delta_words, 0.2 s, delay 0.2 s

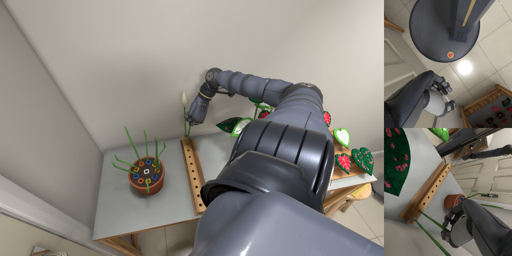R -5 594 570, -49 80 35, -9 36 -93, 0, tips 13 25 123, 21 42 117, 5 35 96, -9 33 67, -20 34 63. L -51 1042 -416, 22 59 -78, 9 -80 -59, 21, tips 15 -29 124, 21 -64 125, 4 -65 125, -12 -65 122, -28 -67 109. Base. Head -56 49. Camera 1636, 0 75 66, 100 0 0

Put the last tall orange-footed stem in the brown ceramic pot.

R left 5 up 5 away 2 tipaway 0t501507498i500500500m500499500r499500500l501500500 L open 1t500500500i500500500m500500501r500500500l500500500 B500500500
